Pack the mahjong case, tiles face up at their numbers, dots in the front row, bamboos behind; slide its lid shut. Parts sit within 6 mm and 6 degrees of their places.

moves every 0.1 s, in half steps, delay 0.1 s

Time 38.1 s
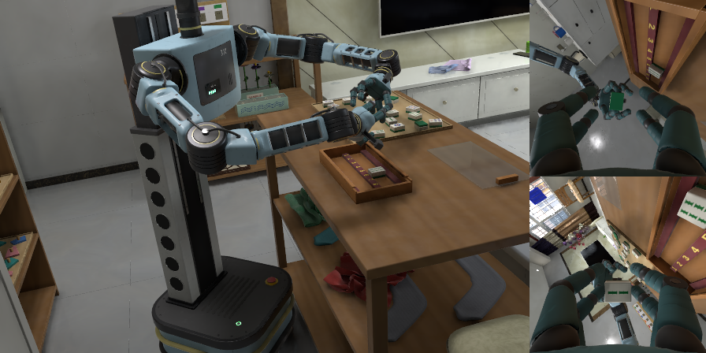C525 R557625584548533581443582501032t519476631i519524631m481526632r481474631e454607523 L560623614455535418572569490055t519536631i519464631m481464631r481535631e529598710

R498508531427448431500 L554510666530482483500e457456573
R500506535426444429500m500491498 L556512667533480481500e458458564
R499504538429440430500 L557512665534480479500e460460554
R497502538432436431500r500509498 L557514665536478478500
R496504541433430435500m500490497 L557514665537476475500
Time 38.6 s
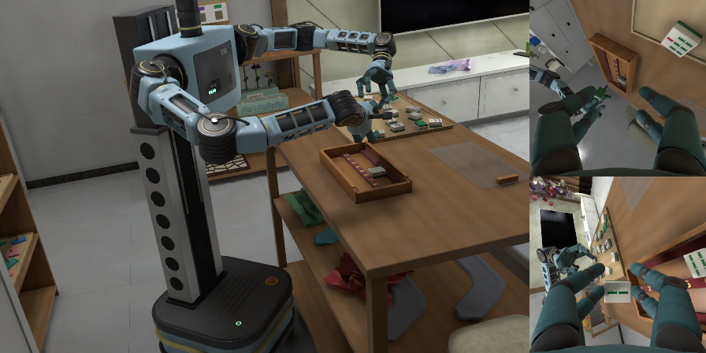C525 R557628590540551576492585447032t519476631i519524631m481526632r481474631e460603526 L571626645470555422579560512055t519536631i519464631m481464631r481535631e521589724

R494504542435426434500 L557514665539476475500
R492506543438422437500r500510498 L559514664539474475500
R490510543441420438500m500490497 L559514664539474475500
R489512541443416442500m500489497 L560516666539474475500
R487516540445412443500 L559516664539474475500
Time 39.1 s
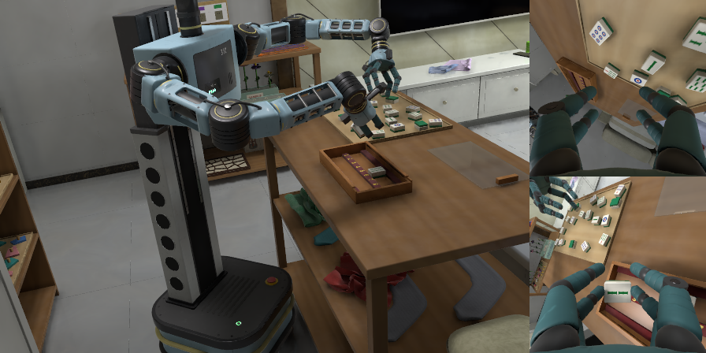C525 R556630598528568568554547430032t519476631i519524631m481526631r481474631e468598532 L583629677493575435583540537055t519536631i519464631m481464631r481535631e514583732

R484518539449410446500r500511497 L559516664537474475500
R482522538452406449500 L559518664535474476500
R481526536454404452500r500512497 L559524664534476477500
R480532535457402455500 L558534662532478478500
R482534529461404460500m500488497 L553552649529480481500
